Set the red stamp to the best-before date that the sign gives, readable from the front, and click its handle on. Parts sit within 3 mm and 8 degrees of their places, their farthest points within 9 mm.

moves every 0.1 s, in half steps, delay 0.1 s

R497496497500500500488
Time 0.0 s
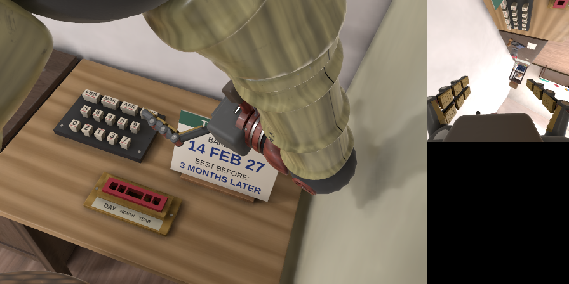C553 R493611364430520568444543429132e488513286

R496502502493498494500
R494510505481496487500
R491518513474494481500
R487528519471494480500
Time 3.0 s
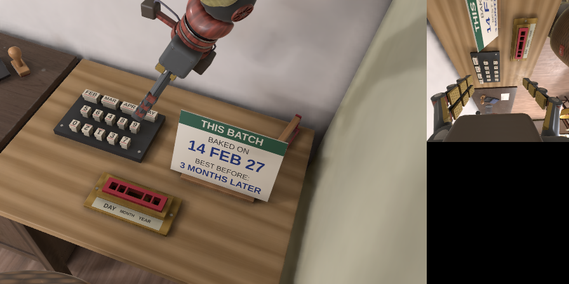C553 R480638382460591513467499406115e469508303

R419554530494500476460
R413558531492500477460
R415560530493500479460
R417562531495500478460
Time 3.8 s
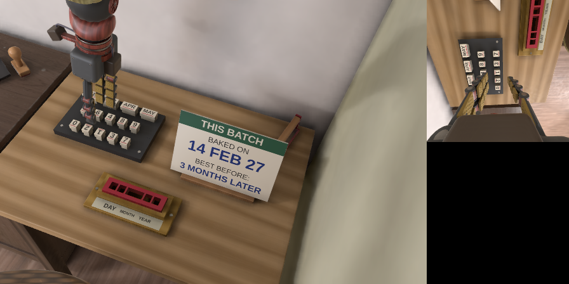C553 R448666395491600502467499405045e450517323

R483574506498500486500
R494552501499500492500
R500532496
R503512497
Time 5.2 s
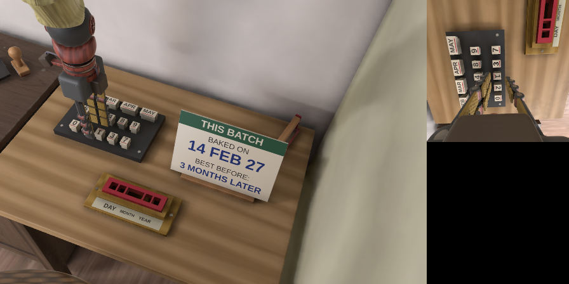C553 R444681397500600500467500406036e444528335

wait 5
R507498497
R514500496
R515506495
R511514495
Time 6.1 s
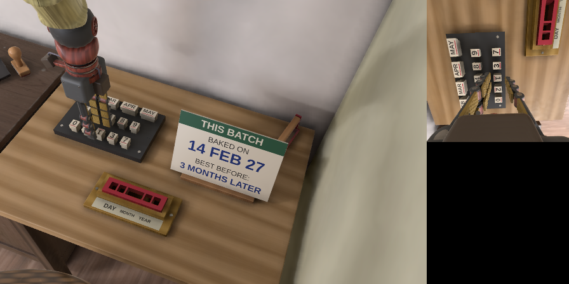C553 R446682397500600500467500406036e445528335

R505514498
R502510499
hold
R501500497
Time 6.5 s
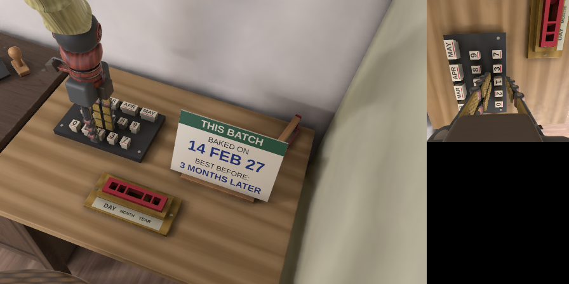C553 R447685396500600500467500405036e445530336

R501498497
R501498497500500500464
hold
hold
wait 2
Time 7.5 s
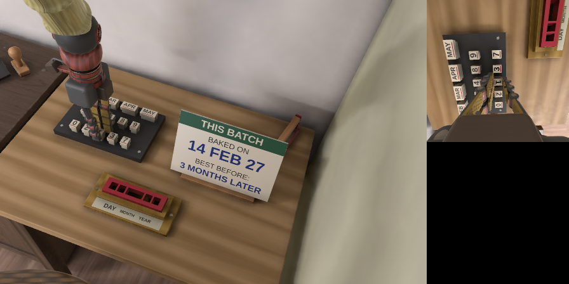C553 R447685396500600500467500405020e445530337

hold
hold
hold
R501490497
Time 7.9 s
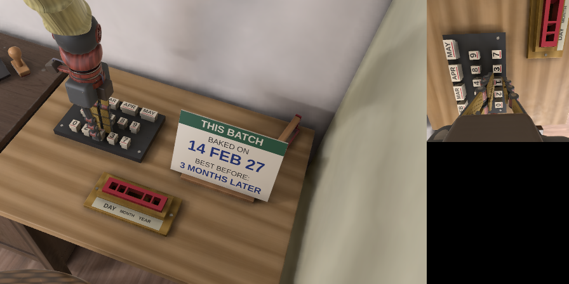C553 R447685396500600500467500405019e445530337

R501482497
R501476497
R502476499
R502476499
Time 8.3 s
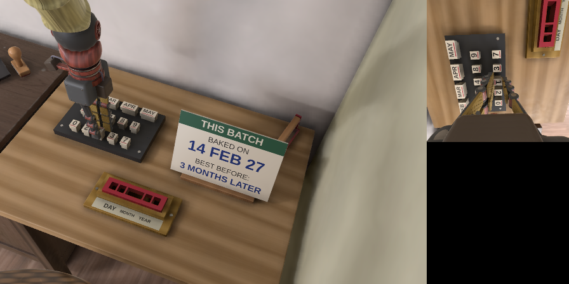C553 R447683396500600500467500405019e445528335

R502476499500498500500
R501476497500490500500
R499474498500478500500
R501474497501468502500
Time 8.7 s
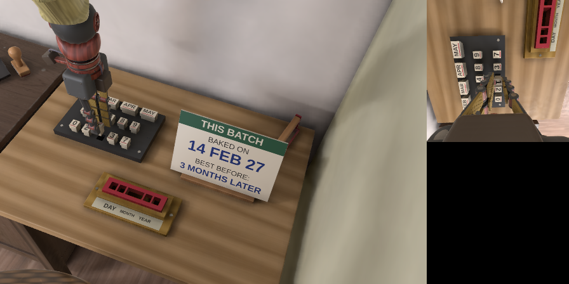C553 R447678396500600500470500405019e445526333

R503476497501462502500
R504478494498460501500
R503476492498460501500
R504478489500462500500
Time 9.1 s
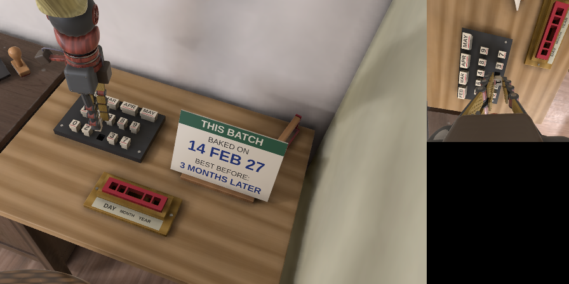C553 R447674396500600500495500400019e445523330

R507480486500462500500
R507484481500460500500
R507486481501460502500
R508490479501460502500
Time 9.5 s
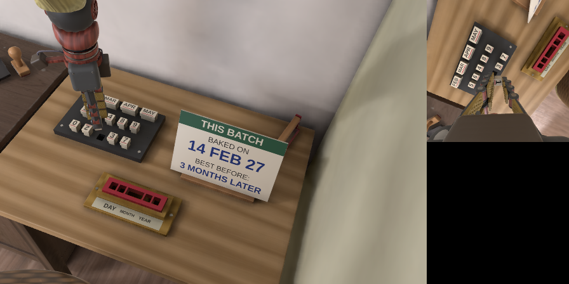C553 R448670393500600500524500403019e446520327

R510494478498460501500
R508494479500460500500
R508496479500460500500
R508496479500462500500
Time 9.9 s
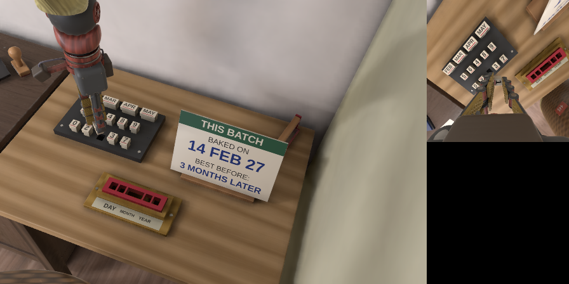C553 R449669390500600500547500412019e446518324

R510496478500462500500
R508496479500460500500
R509498476498460501500
R510498478498460501500
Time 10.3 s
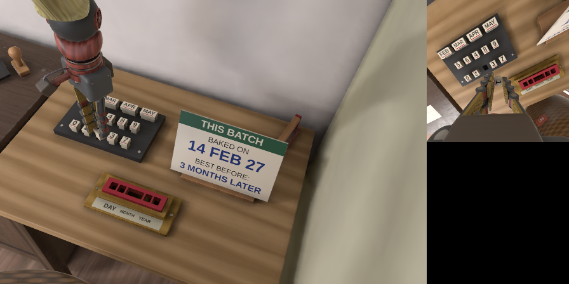C553 R451669385500600500573500432019e447517321

R509496481500460500500
R508496479501460502500
R507498477501462502500
R509498476500462500500
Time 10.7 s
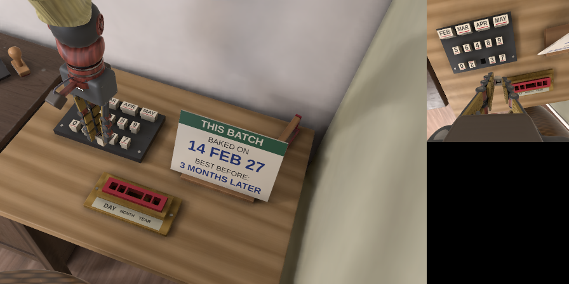C553 R453669381500600500590500456019e448516319

R510496478500460500500
R508496479500460500500
R508498479500460500500
R508498479500460500500
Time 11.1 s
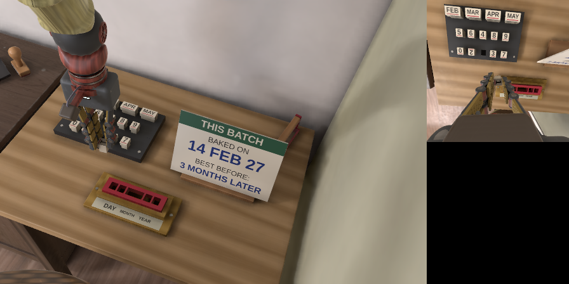C553 R454669377500600500598500483019e449514317

R510496478500460500500
R509496476500460500500
R507496477500460500500
R507498477498462501500
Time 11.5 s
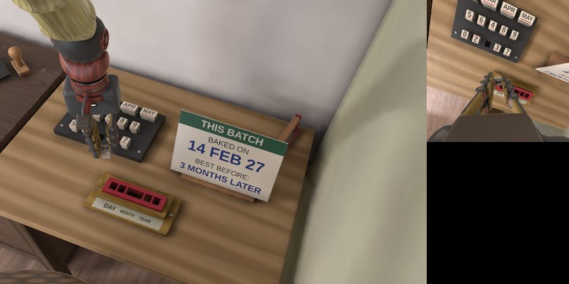C553 R456669373500600500600500508019e449513314

R508498479498462501500
R509498481501460502500
R508496479501460502500
R509496476500460500500
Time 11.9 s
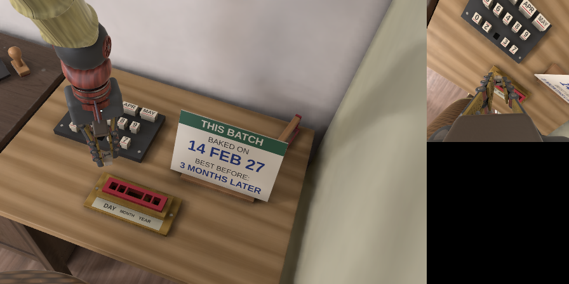C553 R458669368500600500592500539019e450512312

R509498476500460500500
R508502479500460500500
R507504481500462500500
R507506481500462500500
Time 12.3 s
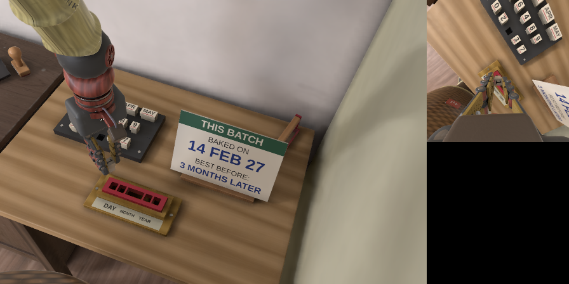C553 R459669364500600500577500564019e451512310

R507508481500460500500
R505512482500460500500
R505514487500460500500
R503516492501460502500
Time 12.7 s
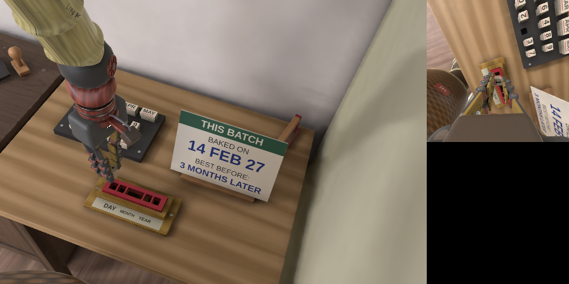C553 R460672361500600500555500583019e452512310

R502514495501464502500
R501508497500478500500
hold
R499496498500498500500
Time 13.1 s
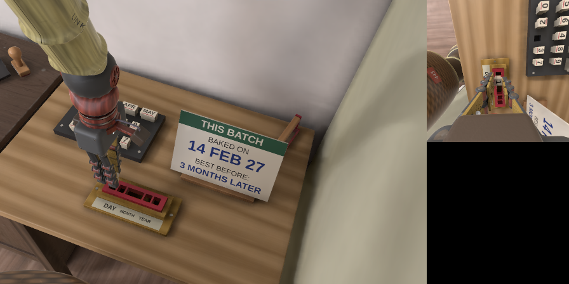C553 R461675360500600500535500594019e453514312

hold
hold
hold
hold
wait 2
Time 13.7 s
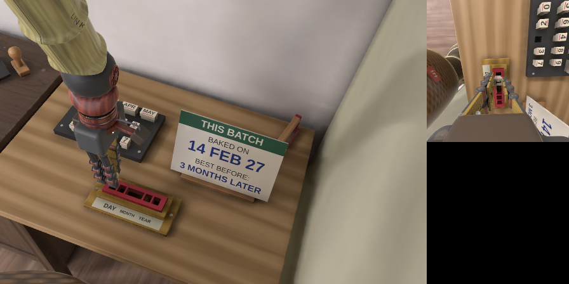C553 R461675360500600500533500594019e452514312

hold
R498500501502500499500
R496502502504500500500
R496506502
R497508499
R499510498
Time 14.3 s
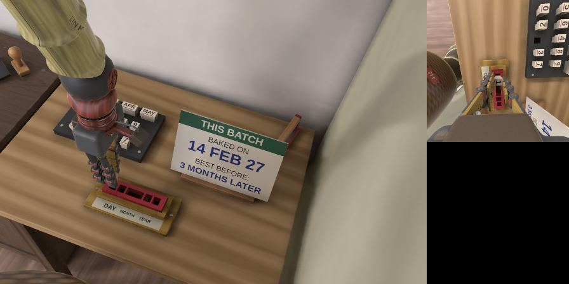C553 R460676360500600501533499594019e452514312

R502512499
R502510499
R499508498
R499504498
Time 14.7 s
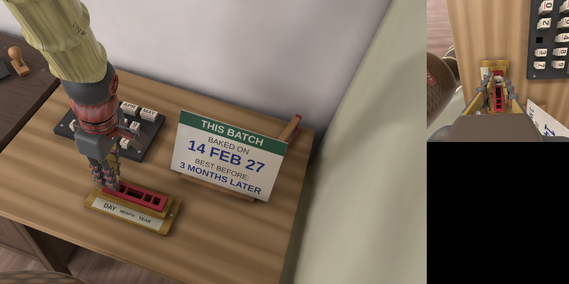C553 R460679361500600501533499594019e453516315

R500500496
R503498497
R504498498
R502502499
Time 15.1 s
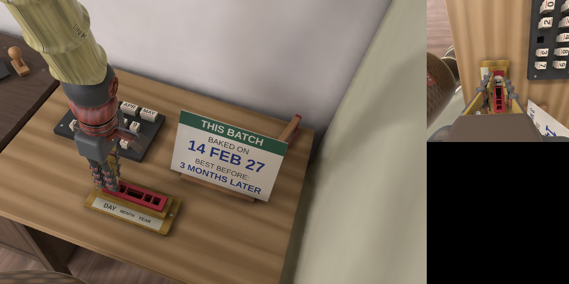C553 R460680360500600501533499594019e453516315

R500502500
hold
R499498498
hold
hold
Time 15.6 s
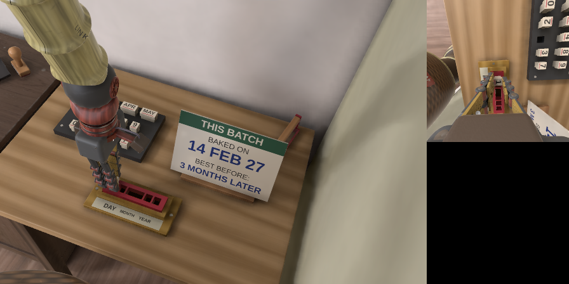C553 R460681361500600501533499594019e453517316

hold
R501502497
R501508497
R501510497
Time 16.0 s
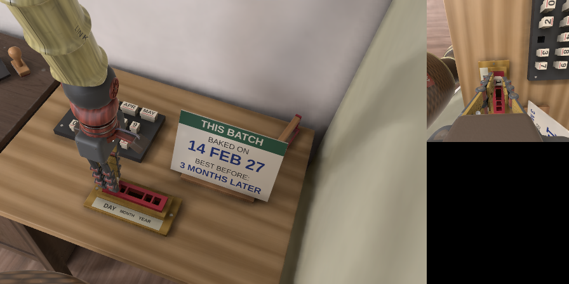C553 R460681360500600501533499594019e453517316

R499510498
R499508498
R499506498
hold
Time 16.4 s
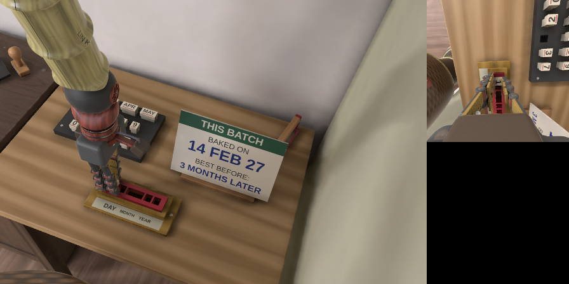C553 R460684360500600501533499594019e453519318

hold
R502498499500500500517
hold
hold
hold
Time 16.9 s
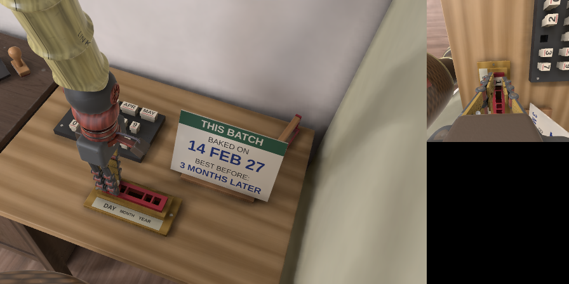C553 R460684360500600501533499594019e453519318

hold
hold
hold
hold
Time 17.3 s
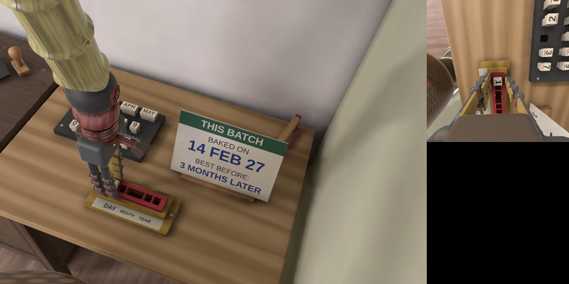C553 R460684360500600501533499594036e453519319

R499492498
R499482498
R499466503
R500454509
R496454524
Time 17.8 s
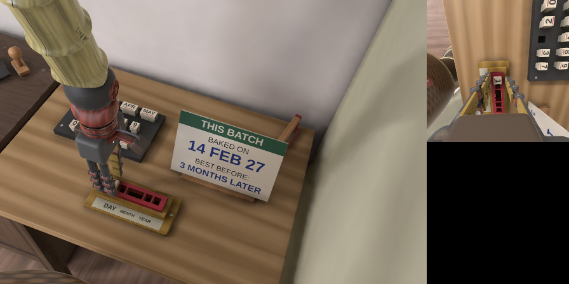C553 R460682361500600502533499594036e453517316

R492468545
R488484571498500501500
R485494593
R480496606
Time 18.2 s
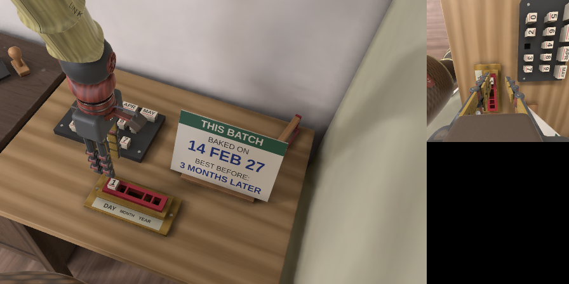C553 R458674370500600501533499594036e451516316

R480498606500500500500
R480496606
R482498600
R483504589
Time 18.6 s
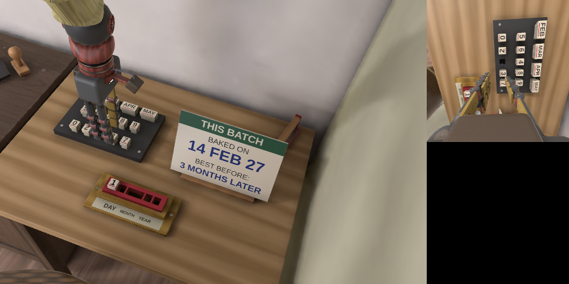C553 R454674392500600500533500594036e449522328

R487514568500500500500
R493520543
R498522519
R500516504
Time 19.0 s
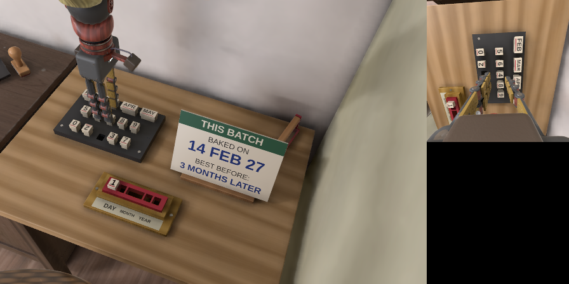C553 R451677408500600499533501594036e448530338

hold
hold
hold
R501498497
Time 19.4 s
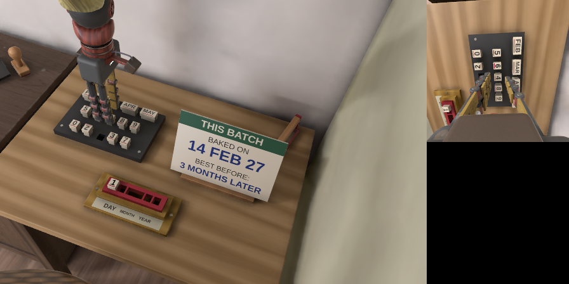C553 R451679408500600500533501594036e448532339

hold
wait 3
R499504498
R500510500
R500518500
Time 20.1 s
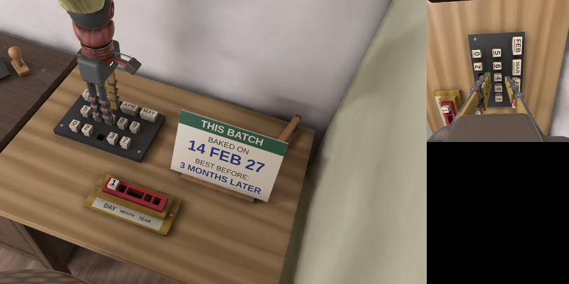C553 R451681408500600500533501594036e448532339

R500520500
R499518498
R499512498
hold
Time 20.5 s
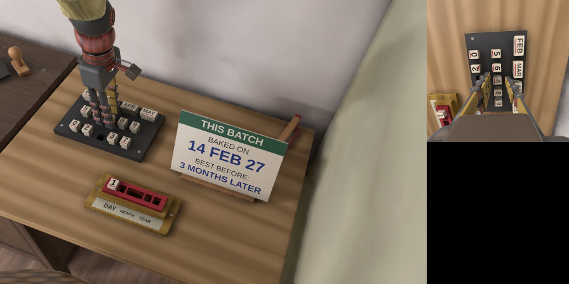C553 R451685409500600499533501594036e448535342

hold
R501496497502500499464
hold
hold
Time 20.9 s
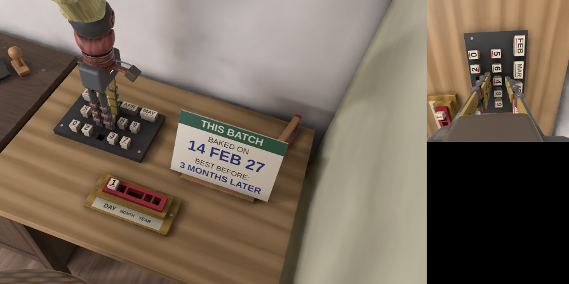C553 R451685409500600500533500594036e447535342

hold
hold
hold
hold
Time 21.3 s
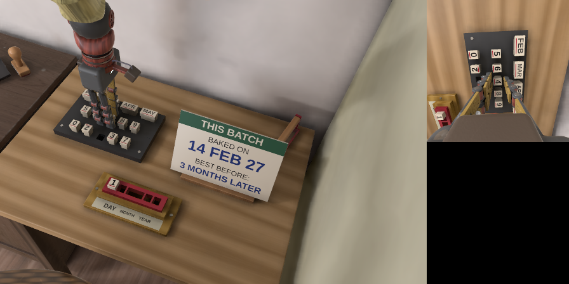C553 R451685409500600500533500594025e447535342

hold
hold
hold
hold
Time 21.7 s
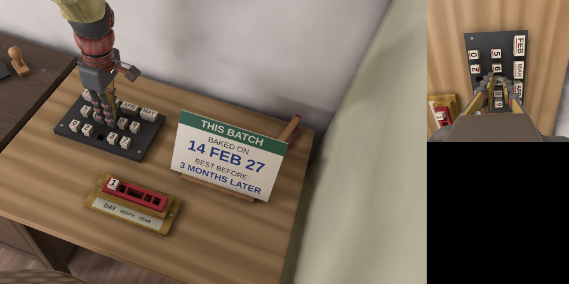C553 R451685409500600500533500594019e447535342

hold
hold
hold
R501486497
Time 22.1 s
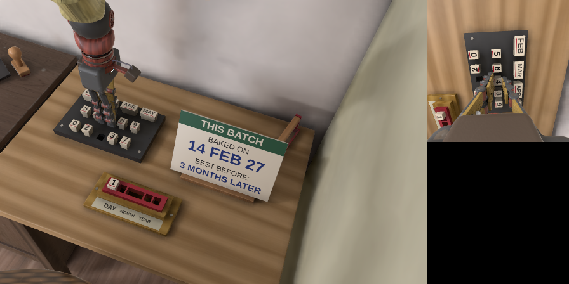C553 R451685409500600500533500594019e447535342

R501474497
R502454499
R503442497
R503436488
